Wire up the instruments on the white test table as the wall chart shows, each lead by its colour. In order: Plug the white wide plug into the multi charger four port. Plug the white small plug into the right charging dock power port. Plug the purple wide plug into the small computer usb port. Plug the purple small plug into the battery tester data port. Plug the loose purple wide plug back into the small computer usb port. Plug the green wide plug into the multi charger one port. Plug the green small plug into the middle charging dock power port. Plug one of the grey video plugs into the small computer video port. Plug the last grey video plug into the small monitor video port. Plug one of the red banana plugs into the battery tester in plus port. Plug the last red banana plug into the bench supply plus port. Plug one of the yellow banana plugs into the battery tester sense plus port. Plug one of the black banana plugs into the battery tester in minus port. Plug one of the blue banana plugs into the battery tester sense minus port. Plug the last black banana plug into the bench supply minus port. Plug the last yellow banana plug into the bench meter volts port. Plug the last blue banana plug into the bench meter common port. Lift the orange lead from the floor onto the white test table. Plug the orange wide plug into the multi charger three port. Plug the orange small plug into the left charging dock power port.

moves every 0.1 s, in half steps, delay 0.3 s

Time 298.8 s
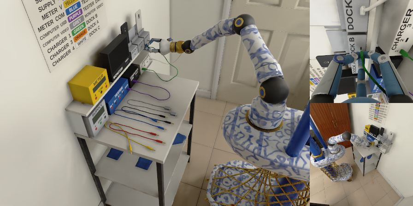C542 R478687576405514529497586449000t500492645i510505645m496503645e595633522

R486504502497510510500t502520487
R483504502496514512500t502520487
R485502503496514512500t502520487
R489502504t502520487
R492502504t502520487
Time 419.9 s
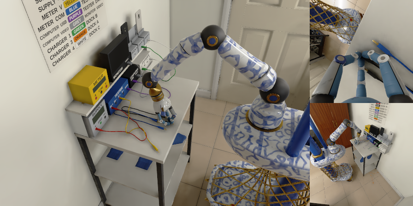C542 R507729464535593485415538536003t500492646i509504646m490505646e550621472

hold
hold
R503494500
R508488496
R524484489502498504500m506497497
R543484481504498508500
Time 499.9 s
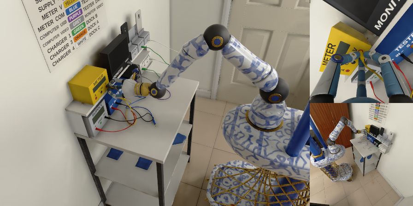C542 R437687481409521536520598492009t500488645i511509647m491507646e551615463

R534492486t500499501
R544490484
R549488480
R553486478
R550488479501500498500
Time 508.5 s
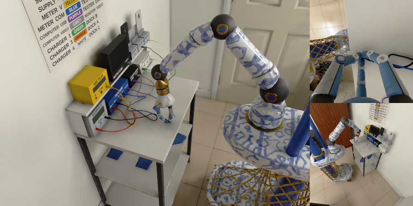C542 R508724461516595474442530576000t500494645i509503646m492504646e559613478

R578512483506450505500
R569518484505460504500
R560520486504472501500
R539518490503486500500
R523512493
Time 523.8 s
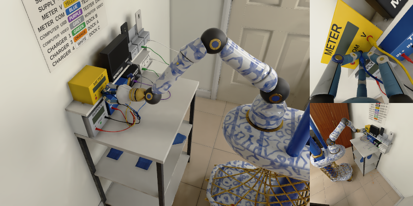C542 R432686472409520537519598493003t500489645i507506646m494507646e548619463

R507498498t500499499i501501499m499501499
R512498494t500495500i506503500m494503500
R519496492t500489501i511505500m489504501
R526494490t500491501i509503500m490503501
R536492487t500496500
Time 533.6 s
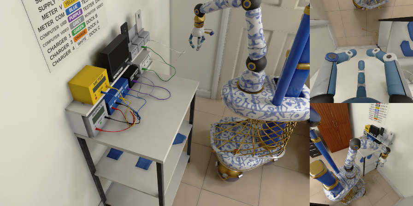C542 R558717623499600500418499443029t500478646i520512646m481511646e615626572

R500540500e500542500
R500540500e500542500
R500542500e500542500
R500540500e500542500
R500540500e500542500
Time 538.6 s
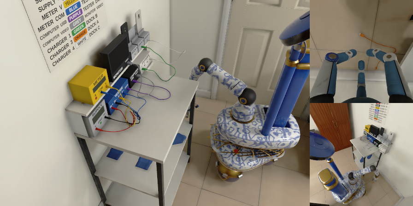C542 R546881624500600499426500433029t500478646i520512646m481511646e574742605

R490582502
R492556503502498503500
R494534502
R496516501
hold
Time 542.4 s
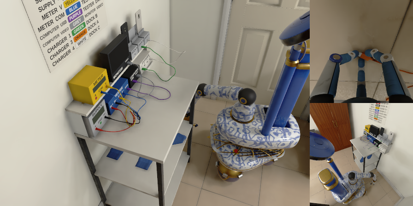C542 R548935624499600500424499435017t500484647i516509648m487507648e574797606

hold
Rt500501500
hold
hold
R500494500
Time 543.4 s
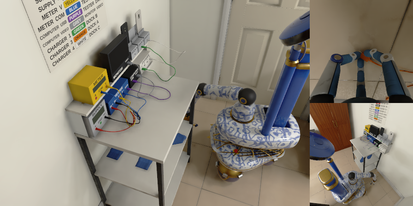C542 R548934624499600500424500435011t500489644i515507646m487505646e574795606

R491410491
R489396488
R488392486
R490392485498504497500
R488390484498520494500
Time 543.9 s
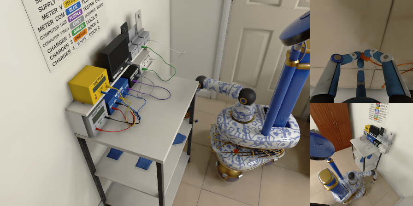C542 R547919623499600501424500435011t500489644i515507646m487505646e570777608

R491390484498534490500
R494392485496542488500
R494390485498546490500
R497390485498546490500
R500390486498546487500
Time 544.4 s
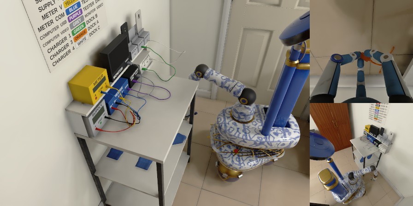C542 R545888619502600500416502445011t500489644i515507646m487505646e568750602

R502390486498546487500
R502390486496546488500
R506390488496544488500e522438455
R507390490496544488500
R508390490498544487500
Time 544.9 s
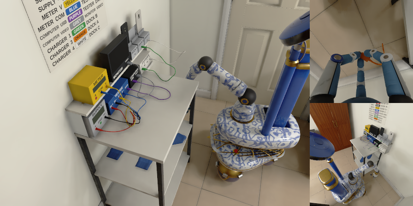C542 R545859615511599496402510483011t500489644i515507646m487505646e571728590

R510390490498546487500
R511392492496546488500
R514390495496546488500
R515390497498544487500
R517390496498544487500
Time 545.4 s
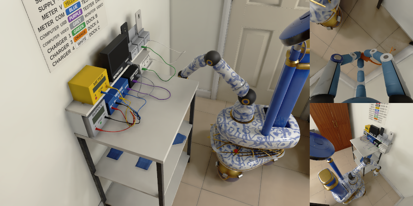C542 R547830612518598489404520522011t500489644i515507646m487505646e579712580

R518392497496546488500
R517394500496544488500
R516408501498538490500
R514426502499530491500
R508450501498520494500
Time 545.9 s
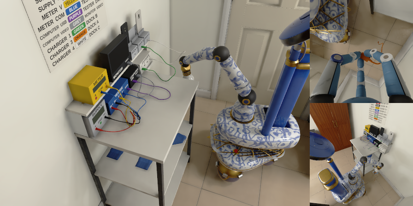C542 R552802610520596480423529557011t500489644i515507646m487505646e589701574

R504470502498512494500
R501486502498506497500
hold
hold
hold
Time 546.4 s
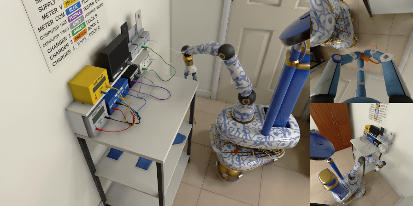C542 R555785610521594474440533573011t500489644i515507646m487505646e595698572

hold
hold
Ri493497497
hold
hold
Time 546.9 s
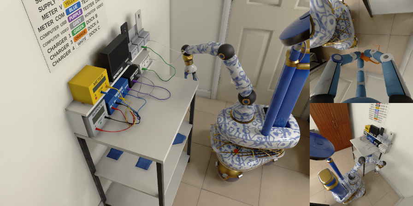C542 R555784611521594473442535574011t500489644i515507646m487505646e594698572

Ri493498497
hold
hold
hold
hold
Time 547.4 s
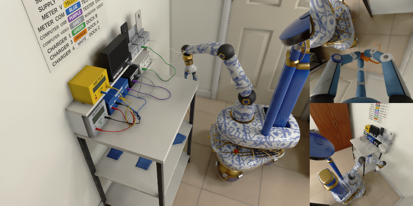C542 R555784611521594473442535574011t500489644i515507646m487505646e594698572

hold
hold
hold
hold
hold
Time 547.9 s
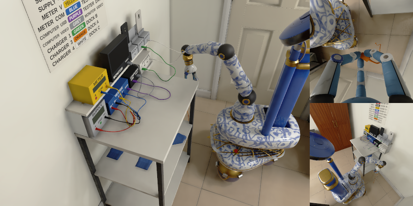C542 R555784611521594473442535574011t500489644i515507646m487505646e594698572

hold
hold
hold
hold
hold
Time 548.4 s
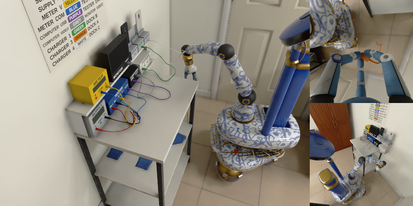C542 R555784611521594473442535574011t500489644i515507646m487505646e594698572

hold
hold
hold
hold
hold
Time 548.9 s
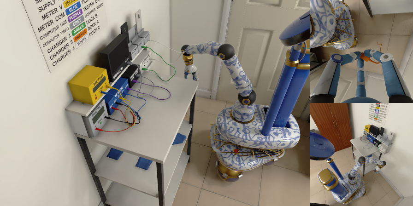C542 R555784611521594473442535574011t500489644i515507646m487505646e594698572

hold
hold
hold
hold
hold
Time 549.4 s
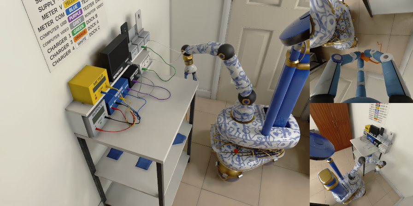C542 R555784611521594473442535574011t500489644i515507646m487505646e594698572

hold
hold
hold
hold
hold
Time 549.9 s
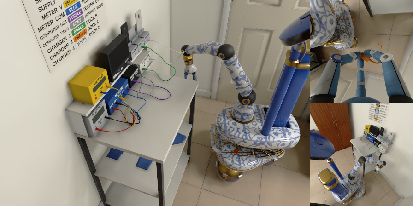C542 R555784611521594473442535574011t500489644i515507646m487505646e594698572

hold
hold
hold
hold
hold
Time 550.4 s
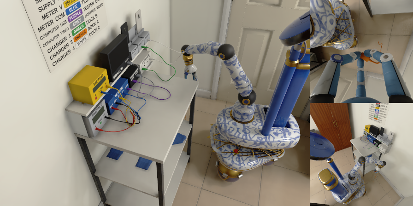C542 R555784611521594473442535574011t500489644i515507646m487505646e594698572

hold
hold
hold
hold
hold
hold
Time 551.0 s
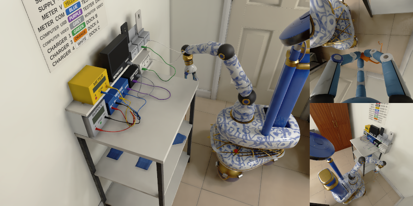C542 R555784611521594473442535574011t500489644i515507646m487505646e594698572

hold
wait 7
Ri492499497
R500496500
R500488500e500488497
R500480500i493498497e499478498
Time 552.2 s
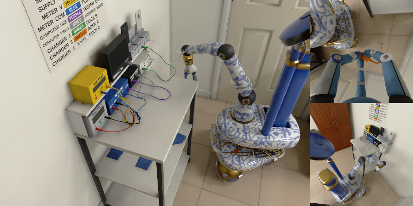C542 R555784611521594473442535574011t500489644i515507646m487505646e594698572

R500476500e499472498
R500470500e500468500
R500462500e502462499
R501456502e502458499
R500452500e502456499
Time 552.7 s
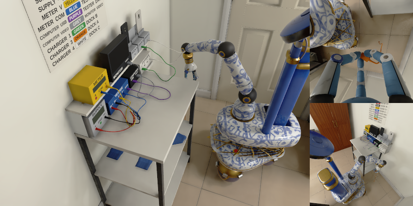C542 R555780611521594473442534574011t500489644i515508646m487505646e594694572

R500446500e503454498
R500448500i493497497e503454498
R500452500e502456499
R500458500e500458500
R500458500e500458500
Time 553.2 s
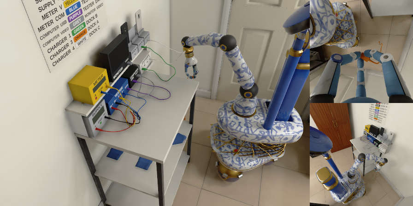C542 R555767611521594473442534574011t500489644i515508646m487505646e595683572

R500458500i493498497e500456500
R500456500e502456499
R500458500e500458500
R500456500e502458499
R500458500e502458499
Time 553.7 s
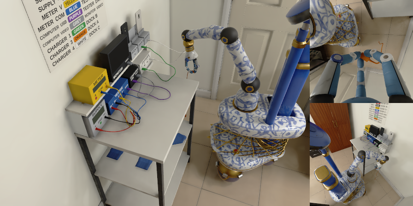C542 R555756611521594473442534574011t500489644i515507646m487505646e595672572

R500460500e500458500
R500458500e502456499
R500456500e502456499
R500458500e500456497
R500456500e500456497
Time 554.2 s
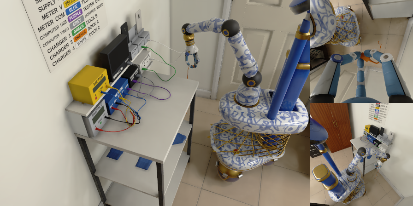C542 R555745611521594473442534574011t500489644i515507646m487505646e595661572

R500456500e502456499
R501456502e502456499
R501458502e500456500
R500456500e502456499
R500456500e502456499
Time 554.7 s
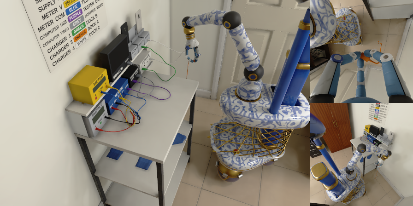C542 R555733611521594473442534574011t500489644i515507646m487505646e595650572

R500458500e500456500
R500456500e500456500
R500454500e502456499
R500456500e502456499
R500458500e502456499
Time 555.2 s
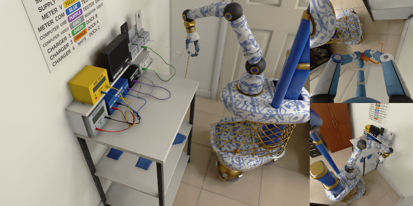C542 R555723611521594473442534574011t500489644i515507646m487505646e595638572

R500456500e500456497
R500454500e500456497
R500456500e500456500
R500456500e502456499
R500458500e500456500
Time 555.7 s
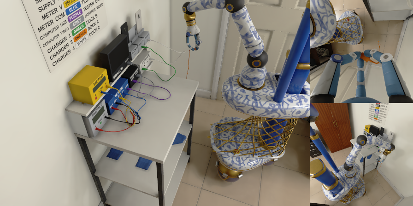C542 R555710611521594473442534574011t500489644i515507646m487505646e595627572

R500456500e502456499
R500456500e502456499
R500456500e502456499
R500458500e500456500
R500458500e500456500
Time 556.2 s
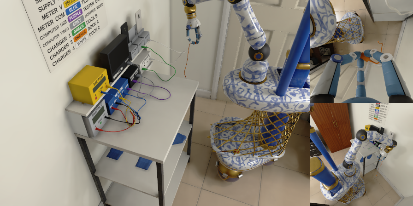C542 R555699611521594473442534574011t500489644i515507646m487505646e595615572

R500460500e499456498
R500464500e497456500
R500472500e498464501
R500478500e500476500
R500486500e502486499
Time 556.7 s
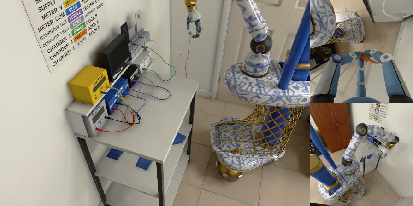C542 R555688611521594473442534574011t500489644i515507646m487505646e595604572

R500492500
hold
hold
hold
hold
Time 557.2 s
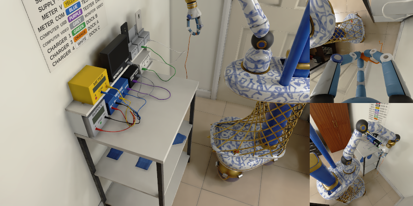C542 R555684611521594473442535574011t500489644i515507646m487505646e594598572

hold
hold
hold
hold
hold
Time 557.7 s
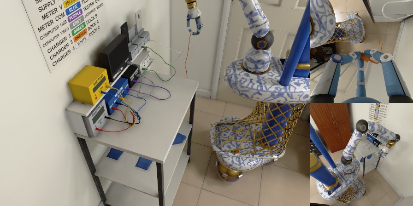C542 R555684611521594473442535574011t500489644i515507646m487505646e594598572

Rm508499497
hold
hold
hold
hold
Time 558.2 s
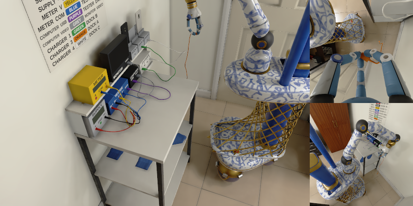C542 R555684611521594473442535574011t500489644i515507646m487505646e594598572

Ri493497497
hold
hold
Ri493498497
hold
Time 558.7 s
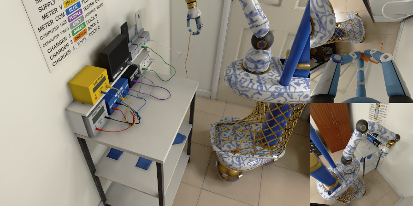C542 R555684611521594473442535574011t500489644i515507646m487505646e594598572

hold
hold
hold
hold
hold
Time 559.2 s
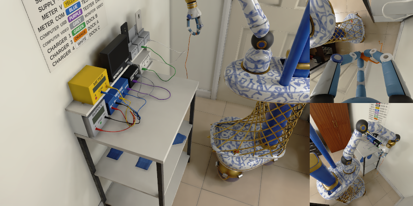C542 R555684611521594473442535574011t500489644i515507646m487505646e594598572

hold
R500496500502504499500
R502494499502508499500
R502490499500514500500
R502484499497520500500
R503478498496526498500
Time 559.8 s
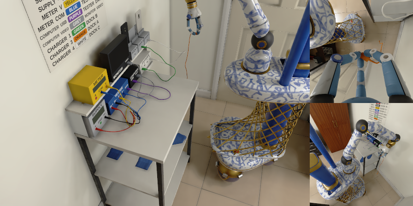C542 R555684611521594473443534575011t500489644i515507646m487505646e594598572

R502474496496532498500
R504468495493540497500
R505464494490548497500
R505460494490550497500
R505458494490550500500
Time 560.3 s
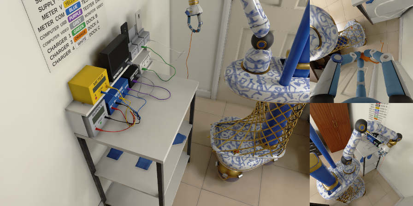C542 R555679610515593467462537585011t500489644i515507646m487505646e596597572

R505456494488550501500
R507454493488548501500
R506448491486548500500
R506442488483548504500
R508436487480546507500
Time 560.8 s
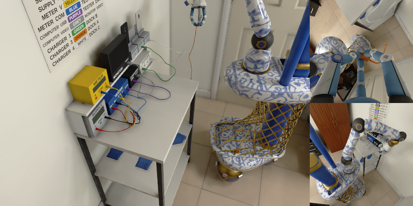C542 R556669608501590456499544590011t500489644i515507646m487505646e602594572

R508430484479544508500i493499497
R509426481475544510500
R508422480473542514500
R507418475474540518500
R505416472473538521500i493498497
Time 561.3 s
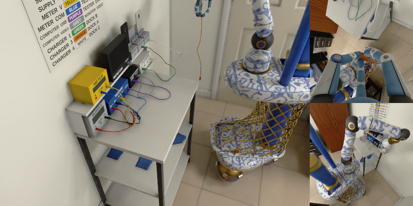C542 R557653604477582447533558575011t500489644i515507646m487505646e613590569

R503412463473534524500
R499408457474532526500
R493410449479530522500
R491412443482526520500
R485412437487520519500
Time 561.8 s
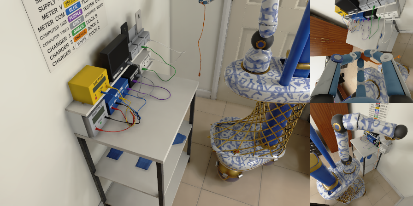C542 R558631597445562444543578545011t500489644i515507646m487505646e631586561

R479414436490518517500
R473422431490516514500
R468430427492514513500
R459446421495510511500m507499497
R452464414496506508500
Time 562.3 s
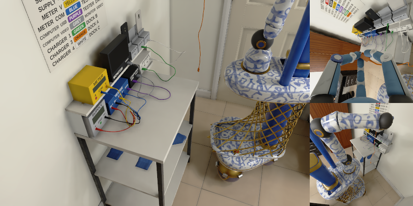C542 R554607582425543450536590523011t500489644i515507646m487505646e653588550

R446482413498504504500
R444494417
R444500424
R447502432
R454504442503500500500
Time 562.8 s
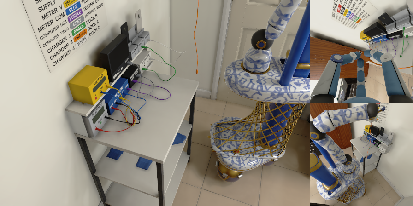C542 R542594558418535455532594516011t500489644i515507646m487505646e661590544

R457504450502500499500
R462502456502500499500
R469502463502500499500
R476502470502500499500
R481500477
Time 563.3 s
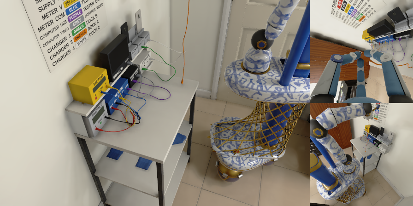C542 R530595542418536456532593516011t500489644i515507646m487505646e657589544

R487500485
R491500491500500500500
hold
hold
hold
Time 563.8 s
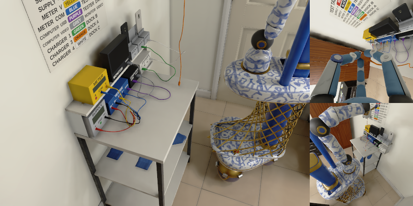C542 R524595536418537456533593517011t500489644i515507646m487505646e653588545

hold
R500500500
hold
hold
hold
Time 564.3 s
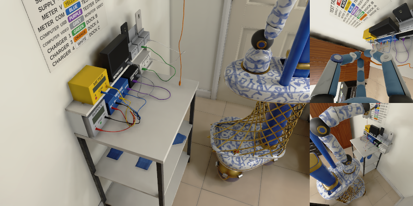C542 R524595535418537456533593517011t500489644i515507646m487505646e653588545

hold
hold
hold
hold
hold
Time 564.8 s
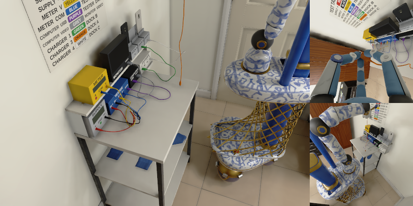C542 R524595535418537456533593517011t500489644i515507646m487505646e653588545

hold
hold
hold
hold
hold
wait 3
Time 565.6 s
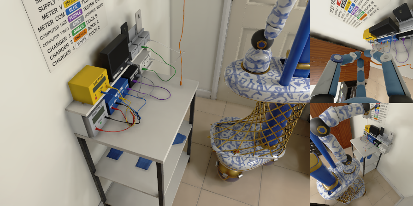C542 R524595535418537456533593517011t500489644i515507646m487505646e653588545

R492508496502498499500
R483518490503498498500
R468534483504496495500
R456550475504494495500
R441564468504488492500
R433570464508484490500
R431574461509480489500
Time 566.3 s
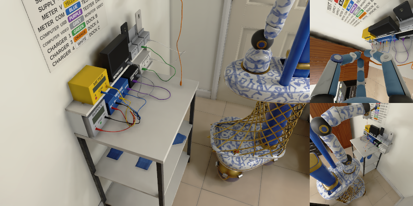C542 R522598534419539456534592519011t500489644i515507646m487505646e650587546

R434574458509476489500
R436574455509472489500
R435576450511468488500
R439574445512464489500
R446574440512458489500
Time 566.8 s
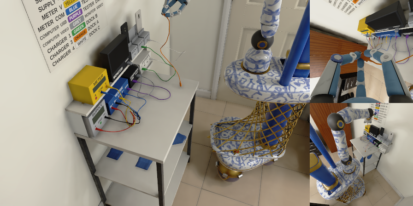C542 R506615525430549448539587529011t500489644i515507646m487505646e629586553

R452574436513452491500
R456574433514448492500
R466572434515448497500
R474570435517448500500
R485564440517448507500
